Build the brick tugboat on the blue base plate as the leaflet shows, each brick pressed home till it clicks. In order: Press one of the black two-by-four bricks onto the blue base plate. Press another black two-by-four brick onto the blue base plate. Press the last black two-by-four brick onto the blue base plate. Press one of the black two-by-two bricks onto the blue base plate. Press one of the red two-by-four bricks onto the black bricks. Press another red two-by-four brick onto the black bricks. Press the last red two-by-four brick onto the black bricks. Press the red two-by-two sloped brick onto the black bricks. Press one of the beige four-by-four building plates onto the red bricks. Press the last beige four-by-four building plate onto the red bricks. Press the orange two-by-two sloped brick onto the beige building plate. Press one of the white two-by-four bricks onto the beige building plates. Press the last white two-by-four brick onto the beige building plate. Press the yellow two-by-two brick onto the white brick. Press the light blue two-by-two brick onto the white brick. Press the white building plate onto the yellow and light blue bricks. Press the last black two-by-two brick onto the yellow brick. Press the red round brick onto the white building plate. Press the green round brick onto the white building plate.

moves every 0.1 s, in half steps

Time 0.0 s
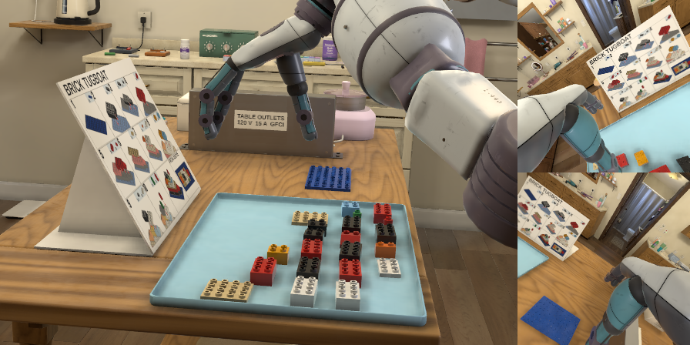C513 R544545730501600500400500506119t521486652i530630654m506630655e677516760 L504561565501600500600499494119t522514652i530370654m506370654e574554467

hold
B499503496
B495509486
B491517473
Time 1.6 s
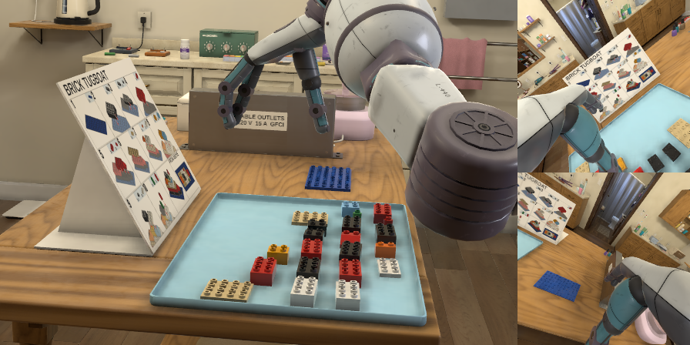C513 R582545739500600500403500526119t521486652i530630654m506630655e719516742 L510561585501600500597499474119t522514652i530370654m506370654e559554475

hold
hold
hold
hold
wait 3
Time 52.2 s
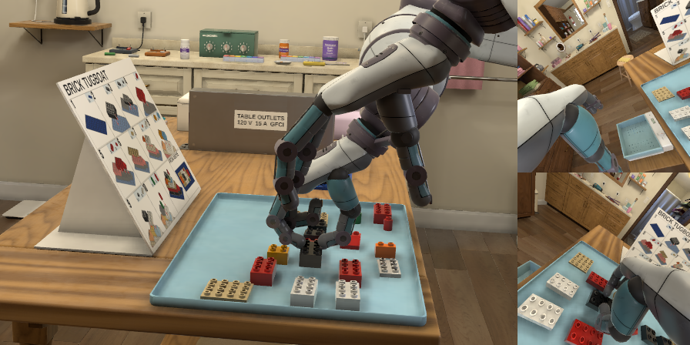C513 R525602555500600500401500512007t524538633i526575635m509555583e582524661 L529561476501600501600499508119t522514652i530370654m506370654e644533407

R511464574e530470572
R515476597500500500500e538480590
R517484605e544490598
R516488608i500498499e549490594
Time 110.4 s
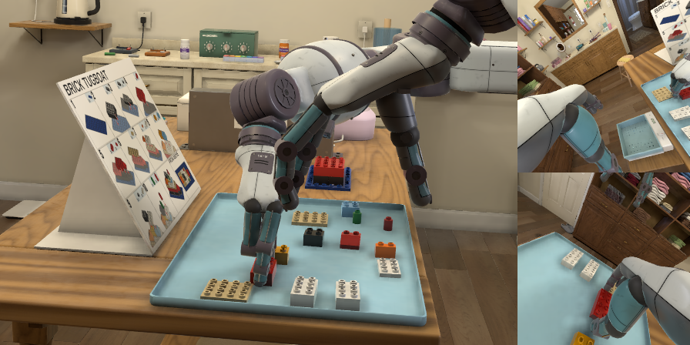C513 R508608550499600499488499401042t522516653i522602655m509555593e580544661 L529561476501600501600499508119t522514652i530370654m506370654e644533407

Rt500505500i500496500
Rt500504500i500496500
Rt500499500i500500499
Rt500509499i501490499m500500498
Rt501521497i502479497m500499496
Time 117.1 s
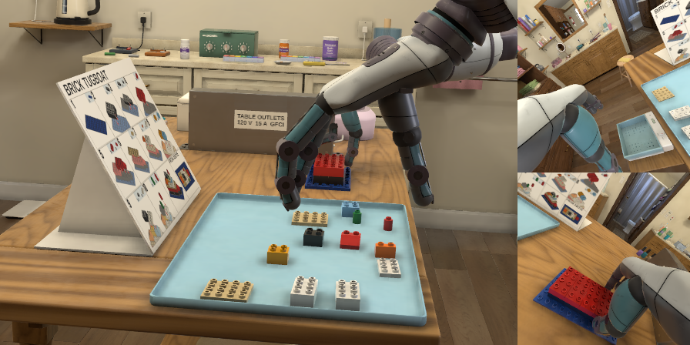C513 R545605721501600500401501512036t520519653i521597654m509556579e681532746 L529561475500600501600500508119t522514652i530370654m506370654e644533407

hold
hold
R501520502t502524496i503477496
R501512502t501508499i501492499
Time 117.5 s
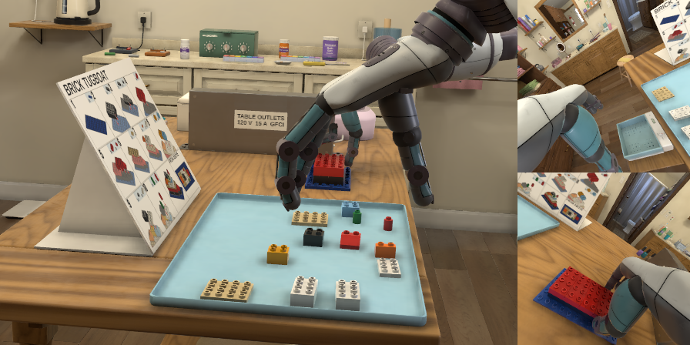C513 R545605721502600500401501512036t521520653i521597654m509556579e681532746 L529561475500600501600500508119t522514652i530370654m506370654e644533407

R501506502t500499500i500500501
R501502502i500501500
R500500500
R500496500t500499500i500500499
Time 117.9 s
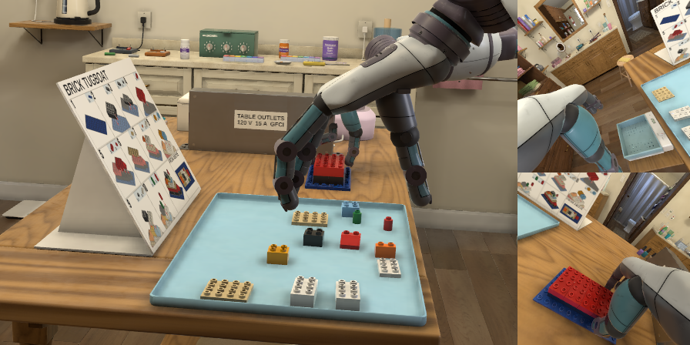C513 R545605721502600500401502512040t521517653i521599655m509556579e681532746 L529561476501600501600499508119t522514652i530370654m506370654e644533407

R500484500t500498500i500502500
R500474500t500493500i500506500m500499504
R501470497t500494500i500506500m500500507
R502472499t500497500i500503500m500500507
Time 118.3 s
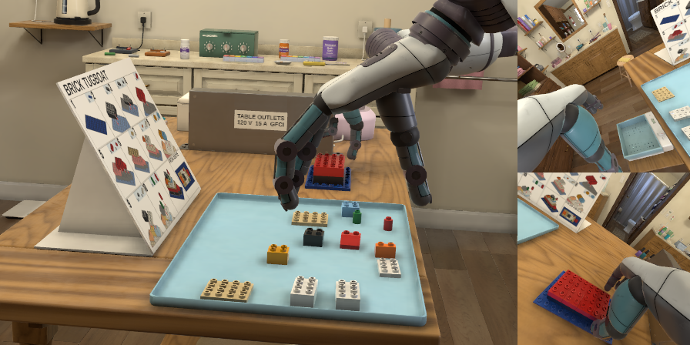C513 R545600721502600500401502512047t521512653i521604654m509555583e681532746 L529561476501600501600499508119t522514652i530370654m506370654e644533407

R500484500m500500507
Ri500499500m500499506
Rm500499505
R500500500
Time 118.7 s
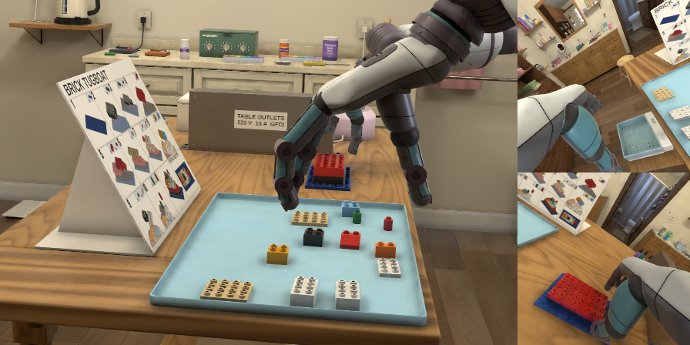C513 R545598721503600500401502512047t521512653i521604654m509554591e682531746 L529561476501600501600499508119t522514652i530370654m506370654e644533407

R499498498500498500500t500503500i500498500m500500502
R500490491500490500500t500507500i500494500
R501482479500482500500t500510500i500491500e499490498
R501480460500470500500t501511500i501490500e495488498
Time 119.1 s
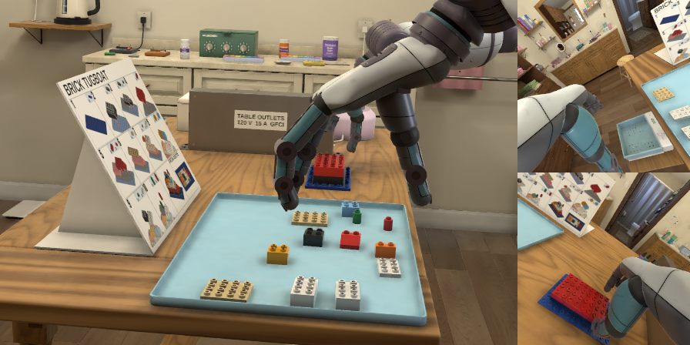C513 R546596719502600500400502505038t521518653i521599654m509554593e682530745 L529561476501600501600499508119t522514652i530370654m506370654e644533407

R500480438500456500500t500510500i501490500e488490497
R499484419500444500500t500501500i500497500m500500499
R498488408498438501500t501510499i501489499m500500497
R498492402498434501500t500499500i500499500m499500500
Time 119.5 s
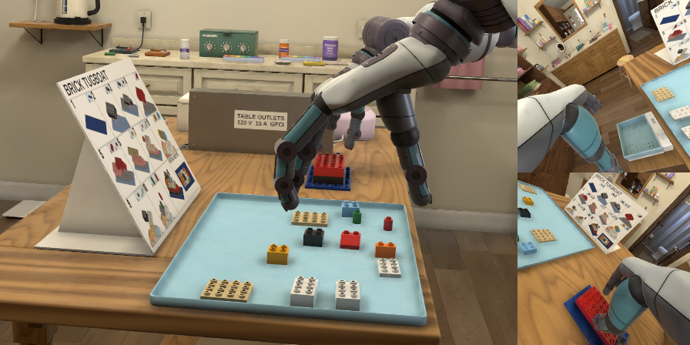C513 R545592702501600502406502466025t521526653i522589654m509554592e677529745 L529561476501600501600499508119t522514652i530370654m506370654e644534408

R499494399498432501500t500502501i500498501m500500501e447498490
R499496399497432499500t500504500i500495500m500500501e439498487
R499498399497432499500t501515497i502484497m500500496e430500482
R499502399497432499500t500501500i500500499m500500501e422502480
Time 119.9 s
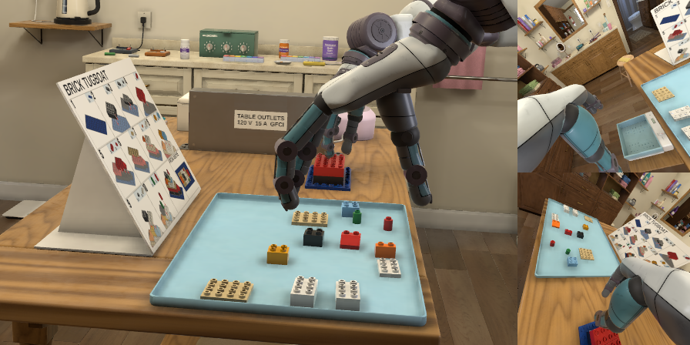C513 R545591681500600502435502424014t522533652i523581654m509554591e664529742 L529561476501600501600499508119t522514652i530370654m506370654e644533407

R497500400497432499500t500495501i499507501m500500502e416504473
R499502399497432499500e412508469
R499502399497432499500e407510462
R499504399499432498500t500499500e401508454
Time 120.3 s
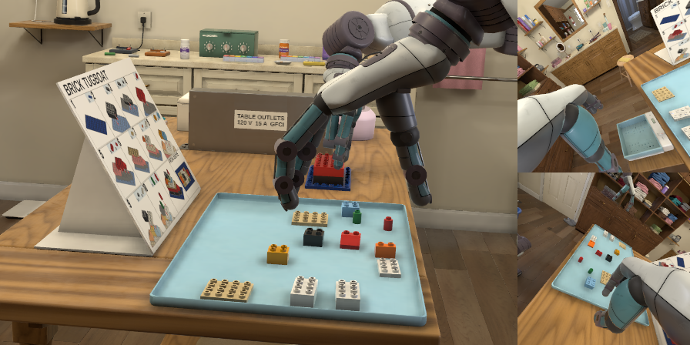C513 R545591659499600501481500402021t522529653i522587655m509554593e646530735 L529561476501600500600499508119t522514652i530370654m506370654e644533408

R499506399499432498500e400508448
R498506397499434498500e398510440
R499508399499434498500e396506430
R499506399499432498500e396504421
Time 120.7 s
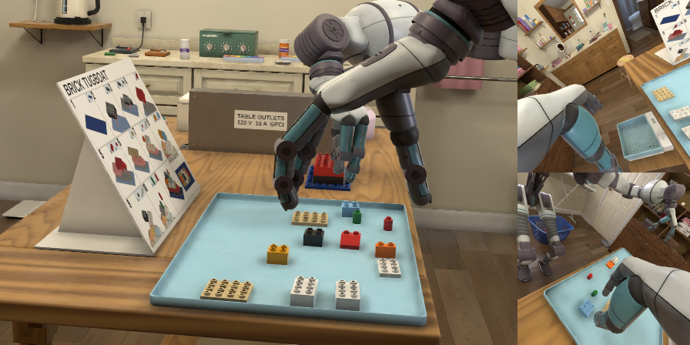C513 R544592636499600499531500405021t522529653i522587655m509554593e624531723 L529561476501600500600499508119t522514652i530370654m506370654e644533407

R499510399499432498500e400510415
R497510400499434498500e403510407
R497512400502434499500e408508400
R499516399502434499500e415508394
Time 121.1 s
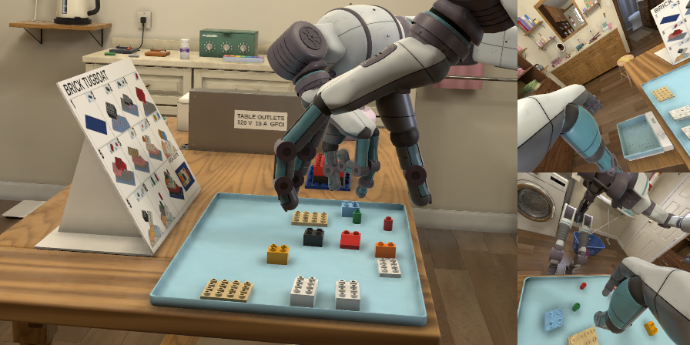C513 R544594615501600498574499433021t522529653i522587655m509554593e603533703 L529561476501600500600499508119t522514652i530370654m506370654e644533407

R500516402502436499500e422508391
R499518414502442499500e437506399
R500518429500452500500e449506411
R499520452500464500500
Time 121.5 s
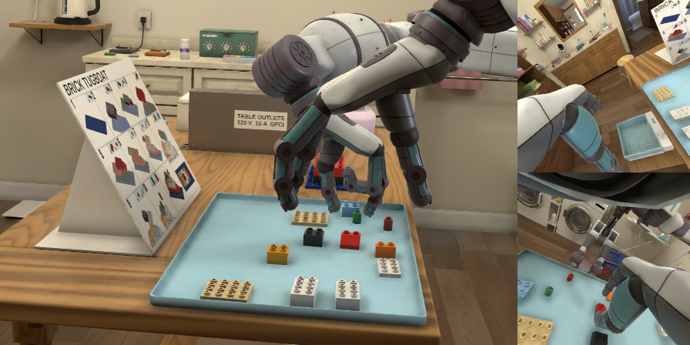C513 R544598596502600499596498471021t522529653i522587655m509554593e589535681 L529561476501600501600499508119t522514652i530370654m506370654e644533407

R500520471503476501500
R501514488501488502500
R499504498500496500500
hold
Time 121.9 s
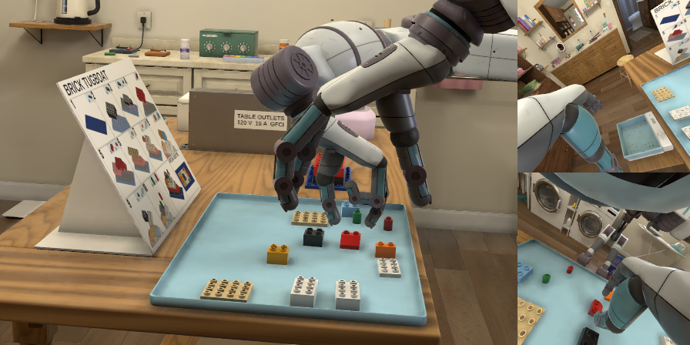C513 R544601592502600499598498482021t522529653i522587655m509554593e586537676 L529561476501600501600499508119t522514652i530370654m506370654e644533407

R500500500
R500502500
R500514500
R498524501
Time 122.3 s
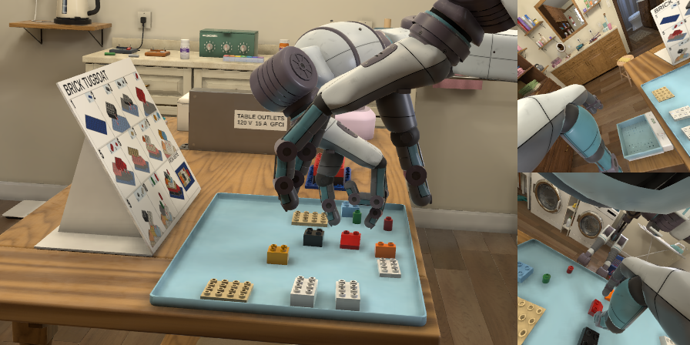C513 R544602592502600499598498482021t522529653i522587655m509554593e586538676 L529561476501600501600499508119t522514652i530370654m506370654e644533407

R498528501e500510500 L500500500
R500526500e500506500
R500520500
R500512500
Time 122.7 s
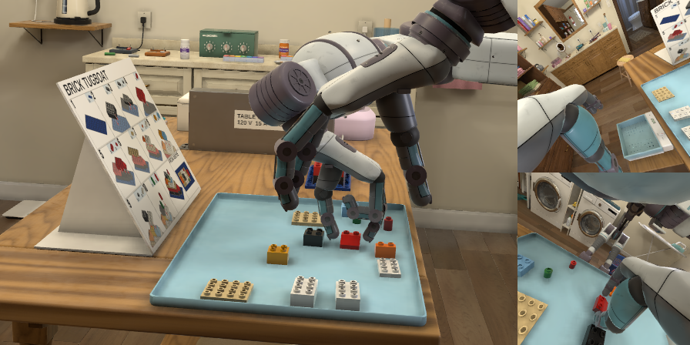C513 R544608592502600499598498482021t522529653i522587655m509554593e586540675 L529561476501600501600499508119t522514652i530370654m506370654e644533407

R500506500
hold
hold
hold
Rt500503500i501496500
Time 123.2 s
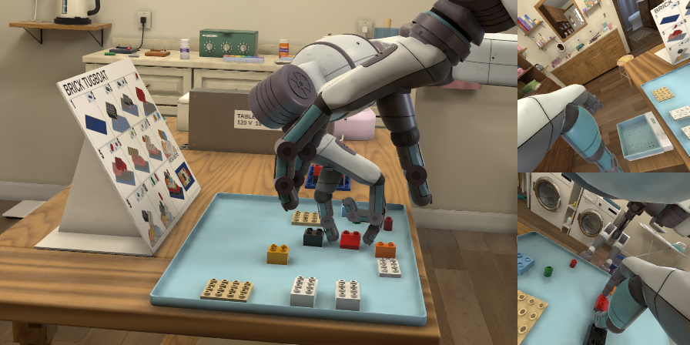C513 R544608592502600499598498482021t522529653i522587655m509554593e585540675 L529561476501600501600499508119t522514652i530370654m506370654e644533407

Rt500505500i501495500
Ri501495500
Rt500504500i500495500
Rt500499500i500499500
Rt501508498i501491498m500500498
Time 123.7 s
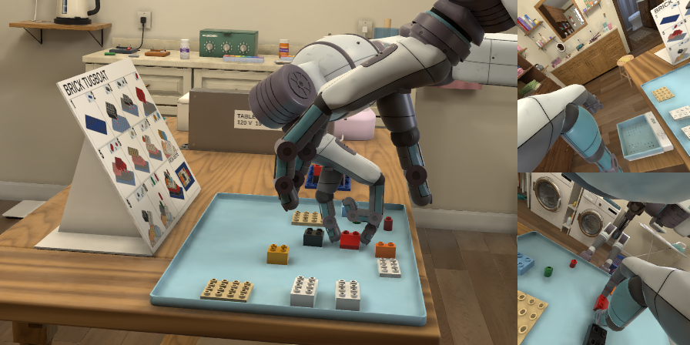C513 R544608592502600499598498482015t522532653i523582655m509554593e585540675 L529561476501600501600499508119t522514652i530370654m506370654e644533407

Rt501518495i502482494m500499496
Rt502525493i504476492
R500492500t502524493m500500496
R500478500t503525492i504477492m500500496
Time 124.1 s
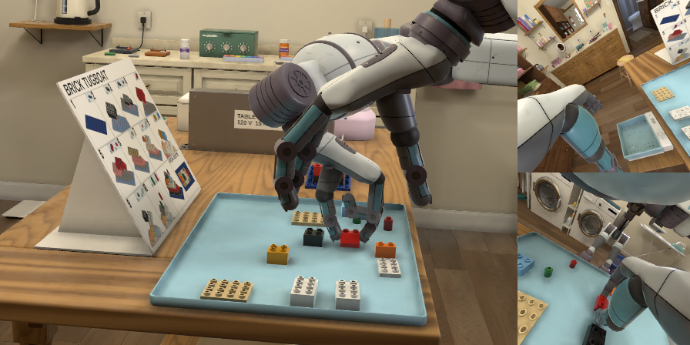C513 R544607592502600499598498482012t521535653i524580654m509554588e586540675 L529561476501600501600499508119t522514652i530370654m506370654e644533407

R500462509500508500500m500500496
R501450526500524500500t503524493m500500496e522472543
R502452556500542500500e540472574
R502462588500556500500m500500496e560478602
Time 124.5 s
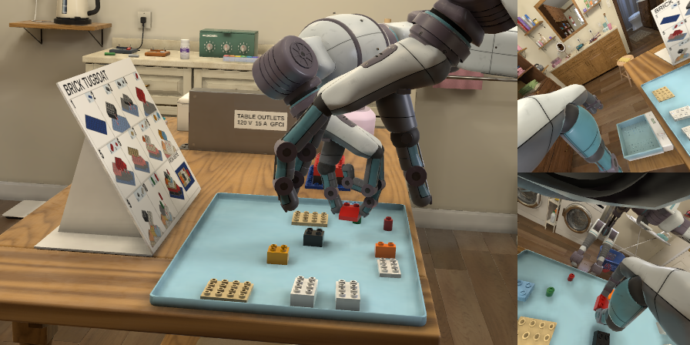C513 R544597600501600500592499460012t521535653i524580654m509554583e590535684 L529561475501600501600499508119t522514652i530370654m506370654e644533407

R501476606497566499500e576490619
R502482612497570499500m500501497e588492620
R503484614499570498500e596494614
R502486612500570500500e601494605
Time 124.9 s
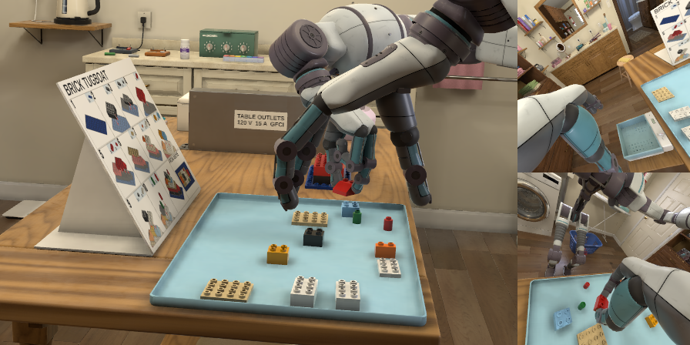C513 R544593625501600499559499420012t521535653i524580654m509555580e608532709 L529561476500600501600499508119t522514652i530370654m506370654e644533407

R504490611498570501500m500501498e606498598
R502490612498570501500e608500588
R502490612498570501500e610498578
R503492609497570499500e607494567
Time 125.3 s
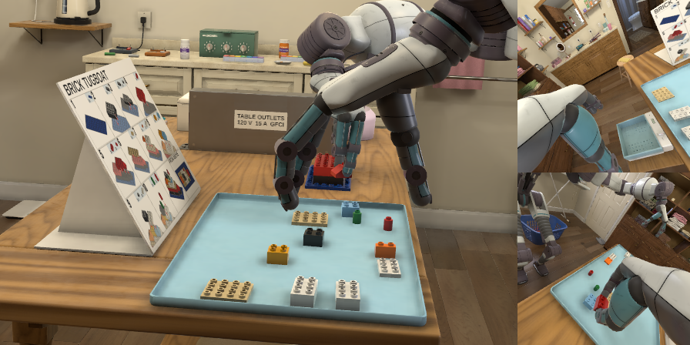C513 R545591649500600498510498401013t521535653i524580654m509556578e631532728 L529561476500600501600499508119t522514652i530370654m506370654e644533407

R503494609498570501500e611494560
R502494612500570500500e605494550 Le496500502
R504496611500568500500e602498542
R501494610499568503500e599496535
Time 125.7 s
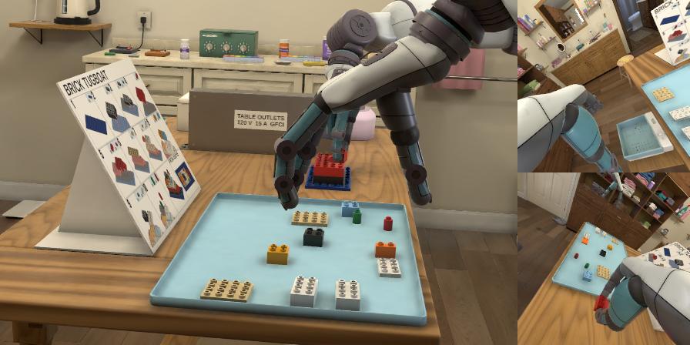C513 R545590673500600498458498409013t521535653i524580654m509556578e654530739 L529561476501600501600499508119t522514652i530370654m506370654e644533407

R504502611500570500500e592502530
R502500612500570500500e588500522
R503504609501568502500e579500518
R501502610501568502500t504525492e570500513
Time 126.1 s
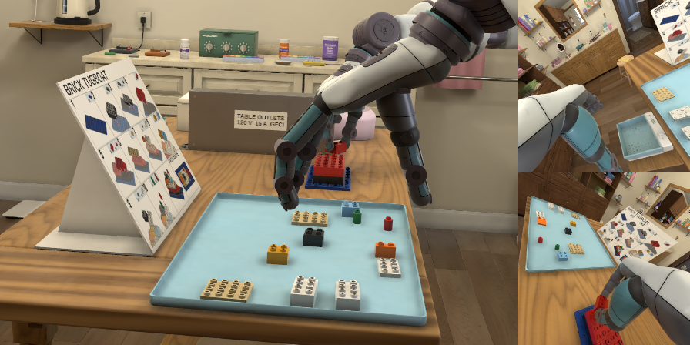C513 R546590697499600498418498443013t521535653i524580654m509556578e673531744 L529561476500600501600499508119t522514652i530370654m506370654e644533407

R501506610503570501500e560500509
R501508610503570501500e552498506
R501510601503564501500
R500514589503556501500
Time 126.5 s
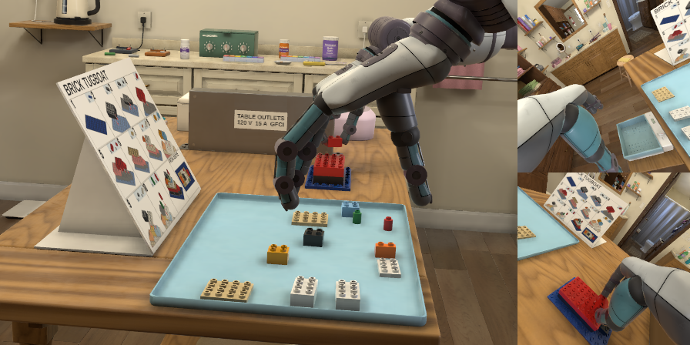C513 R546592720498600498401498489013t522535653i524580654m509556578e684531746 L529561476500600501600499508119t522514652i530370654m506370654e644533407

R499518569503546501500
R499520545503534501500
R500516524504520498500
R500508509504508498500
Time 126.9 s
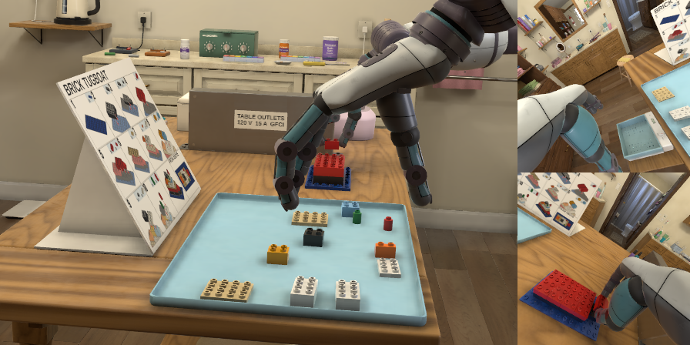C513 R546595729498600499401498511013t522535653i524580654m509556578e687532746 L529561476501600501600499508119t522514652i530370654m506370654e644533407

hold
hold
R500504500504504503500
R500508500504508505500
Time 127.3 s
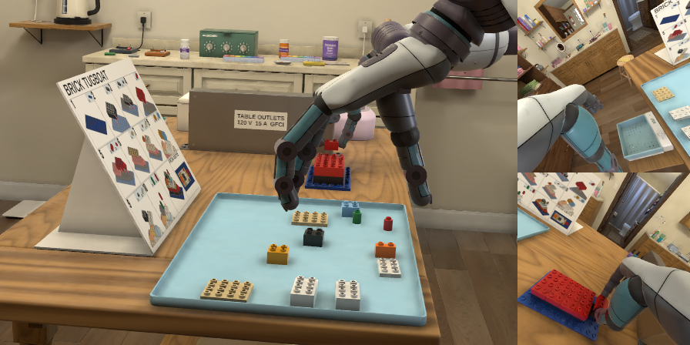C513 R546596729497600501401496514013t522535653i524580654m509556578e687532746 L529561476501600501600499508119t522514652i530370654m506370654e644533407

R500516500
R500522500500502500500
R499526498
R498524496
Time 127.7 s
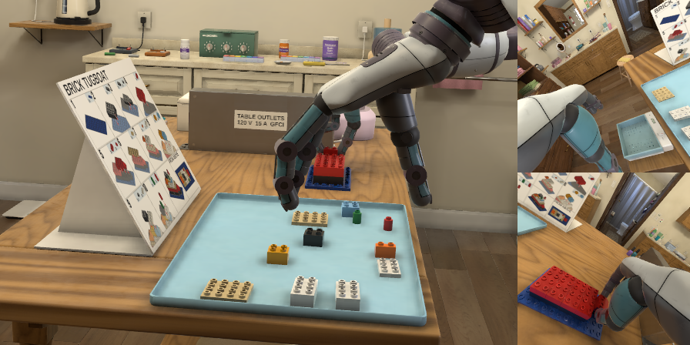C513 R546601729496600501401496515013t522535653i524580654m509556578e687534746 L529561476501600501600499508119t522514652i530370654m506370654e644533407

R499516498
R502508499
R502506499
R500506500
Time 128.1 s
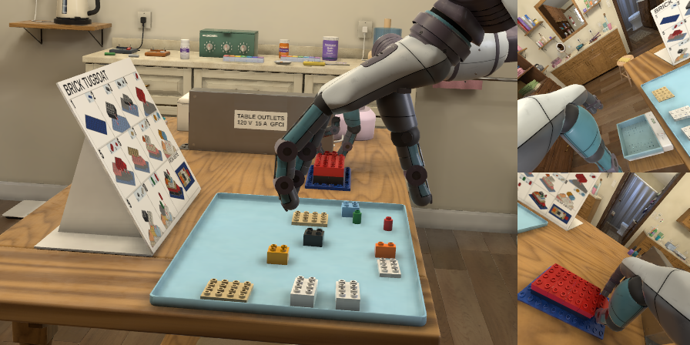C513 R546602729496600501401496515013t522535653i524580654m509556578e686534746 L529561476501600501600499508119t522514652i530370654m506370654e644533407

hold
hold
R498504501498500501500
R498504501496500502500
hold
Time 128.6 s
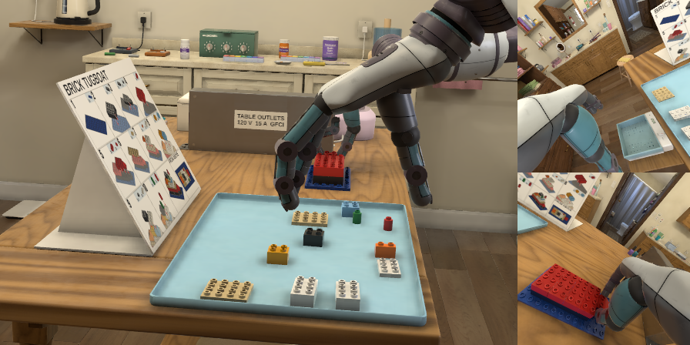C513 R546602729495600500401495515013t522535653i524580654m509556578e687534746 L529561476501600501600499508119t522514652i530370654m506370654e644533407

R500504500t505524493
hold
hold
R500510500e498496501
R500516500e498498501
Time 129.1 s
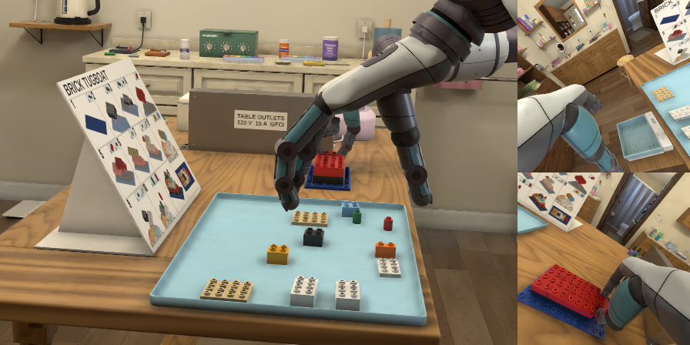C513 R546603729495600500401495515013t522535653i524580654m509556578e687534746 L529561476501600501600499508119t522514652i530370654m506370654e644533407

R500518500e498502501
R500522500e498504501
R500524500498500496500e491502500
R500528500499500494500e489500501
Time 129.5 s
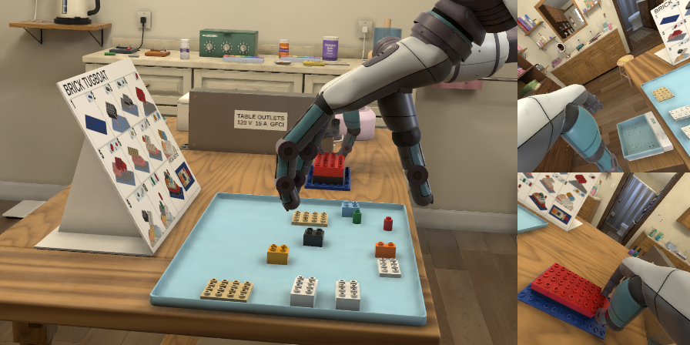C513 R546603729495600500401495515013t522535653i524580654m509556578e686534746 L529561475500600501600500508119t522514652i530370654m506370654e644533407

Rt502524493e490500498
R500528500498500496500
hold
hold
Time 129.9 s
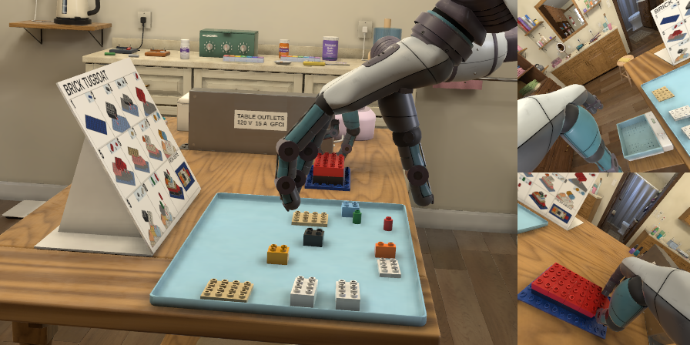C513 R546604729497600499401497515012t521535653i524580654m509556578e685533746 L530561475500600501600500508119t522514652i530370654m506370654e644533407

R500518500t502518495i503482495
R500510500t501506499i501494499
R500506500t500499500i499500500
R500502500i500501500
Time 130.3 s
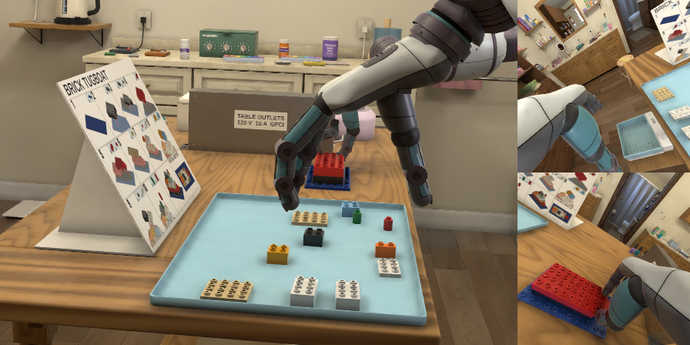C513 R546604729498600499401498515015t521533653i523582654m509556578e685533746 L529561476501600501600499508119t522514652i530370654m506370654e644533407

R500500500
R500494500t500499500i500500499
R500478500t500497500i499502500
R500462500t500496500i499503500
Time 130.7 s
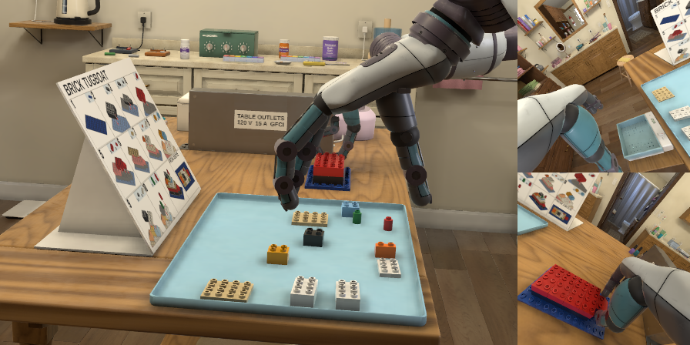C513 R546601729498600499401498515018t521531653i523584654m509556578e686533746 L529561476501600501600499508119t522514652i530370654m506370654e644533407

R500454500i500503500
R500456500m500499506
R500474500i500502500m500498509
Rm500499510
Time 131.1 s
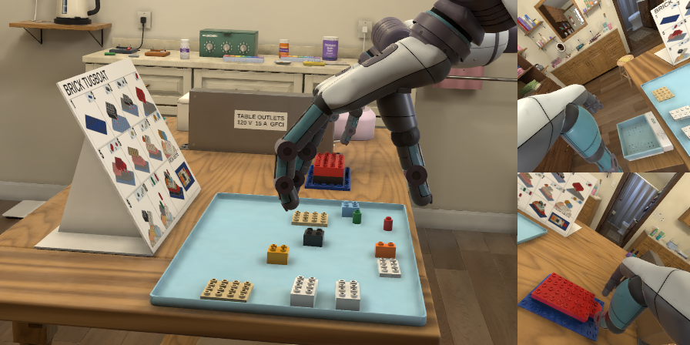C513 R546594729498600499401498515021t521529653i523587654m509554585e686532746 L529561476501600501600499508119t522514652i530370654m506370654e644533407

R500500500m500500508
Rt501499500m500500505
Ri500501501m500500502
Rt500495502i499507502
Rt500483503i499517502
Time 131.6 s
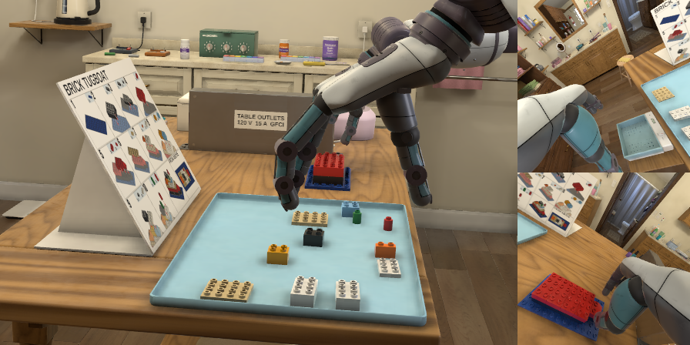C513 R546594729498600499401498515024t521527653i522590655m509554591e686532746 L529561476501600501600499508119t522514652i530370654m506370654e644533407

Rt501473502i499530500m500500501
Rt501466498i500530498
Rt500474496i500523496m500500501
hold
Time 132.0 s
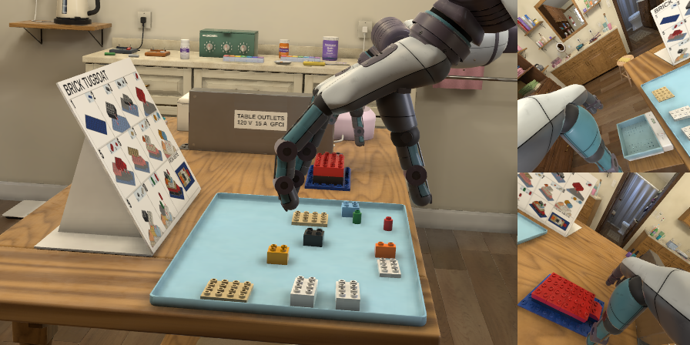C513 R546594729498600499401498515077t522491653i522625654m509554592e686532746 L529561476501600501600499508119t522514652i530370654m506370654e644533407

hold
hold
R498490490t500501500i500498500
R496480478t500505501i500495501
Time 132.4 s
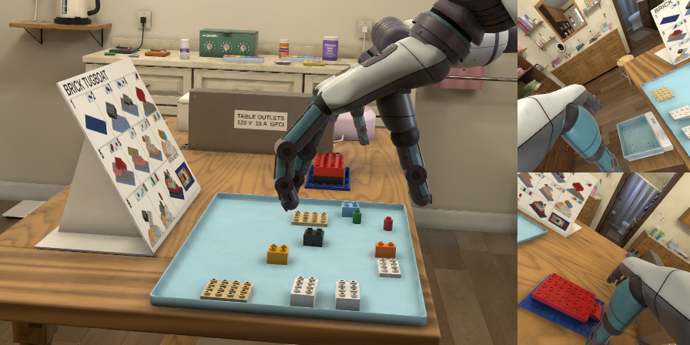C513 R546593728498600499401498515084t521487652i521628653m509554592e686532746 L529561476501600501600499508119t522514652i530370654m506370654e644533407

R492476455t500508501i500493501e485480496
R489480434502498499500t500510501i500491501
R485484412t500510501i500490501
R484492401t500510500i500490500
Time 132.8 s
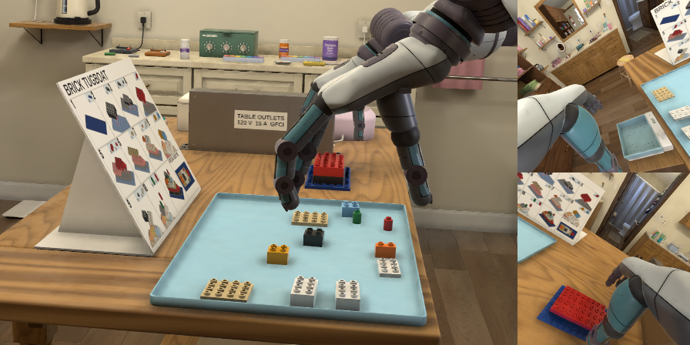C513 R543588714498600500401498514067t522498653i521617654m509554592e681528745 L529561476501600501600499508119t522514652i530370654m506370654e644533407

R483498395499498498500t500510500i500490500e448478489
R483498393t500510500i500490499e442472485
R484500391t500509497i500489493
R484502391499498498500t501510491i502489488
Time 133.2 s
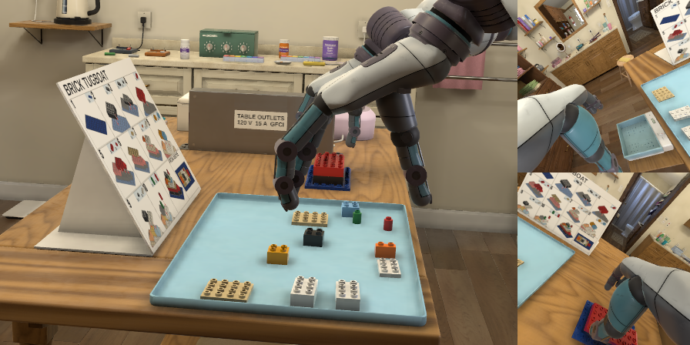C513 R540588691498600500401498514047t522511653i522603652m509554592e669524742 L529561476501600501600499508119t522514652i530370654m506370654e644534408

R483504393t502510486i501495492e430482478
R483508395500498500500t502508485i501497492e427476473
R483510393t501504491i501498495
R483512393500498500500t500502495i501497493
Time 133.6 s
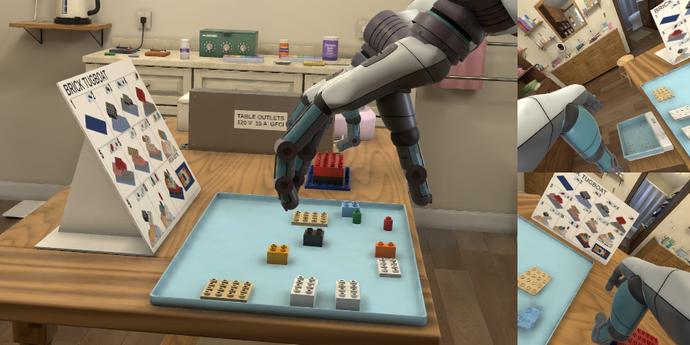C513 R536589668499600500401499513032t524522637i523595640m509554592e653519737 L529561476501600500600499508119t522514652i530370654m506370654e644533407

R483514393t500500499i501499497e419486461
R483518395501498497500i500500499e417484455
R483518395e418488453
R483524399500498500500e421496451
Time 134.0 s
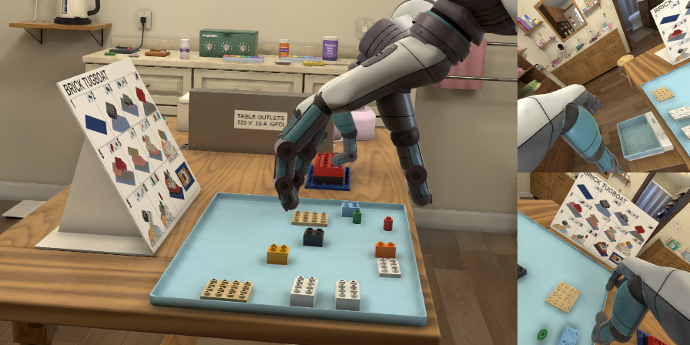C513 R532593644500600500401500511031t524523636i524594637m509554592e635517727 L529561476501600500600499508119t522514652i530370654m506370654e644533407

R487528411e429504452
R488530428e441510459
R493528452e460512472
R496526473e478512486
